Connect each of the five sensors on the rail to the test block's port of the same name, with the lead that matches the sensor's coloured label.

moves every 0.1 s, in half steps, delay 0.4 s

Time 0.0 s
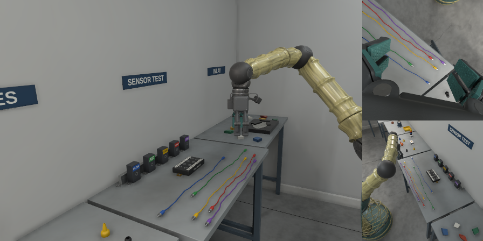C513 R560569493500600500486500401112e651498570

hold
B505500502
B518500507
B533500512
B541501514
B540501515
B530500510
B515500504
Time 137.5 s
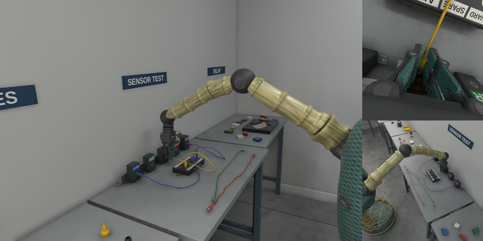C513 R483633597500600500448500414013e574522539

hold
hold
hold
hold
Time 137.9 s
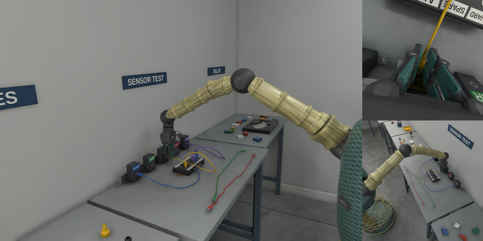C513 R483633597500600500448500414013e574522539

hold
hold
hold
hold
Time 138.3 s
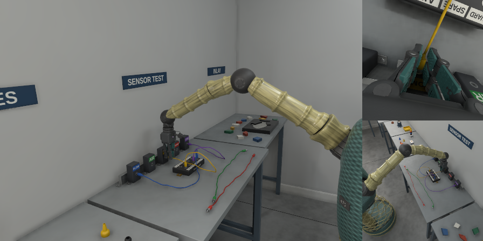C513 R483633597500600500448500414013e574522539

R504496498500500500514
hold
hold
hold
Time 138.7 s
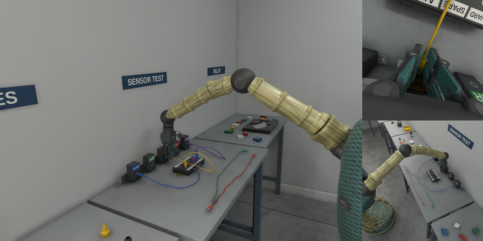C513 R483633597500600500448500414013e574522539

hold
hold
hold
hold
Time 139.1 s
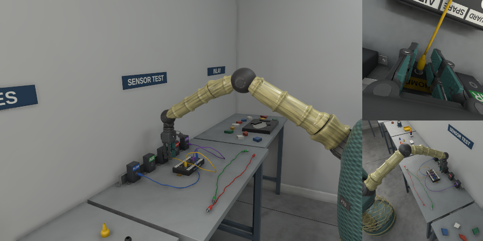C513 R483633597500600500448500414027e575521539

hold
R507466497
R513430495
R529406493500508500500
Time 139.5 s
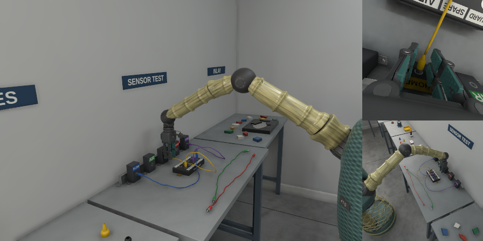C513 R483633597500600500448500414027e574521539

R545404494500516500503
R563416500500524500500
R581432505498528499503
R595452510498532499500
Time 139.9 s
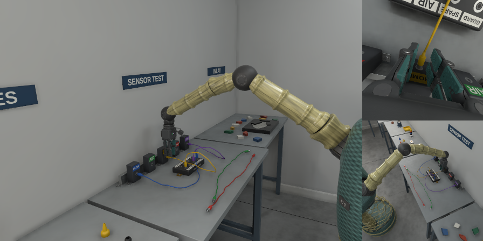C513 R484626597500600500448500414027e577517538

R603470512501534498500
R606486515501536498500
R608496516498538499505e543458476
R607504517498538499500
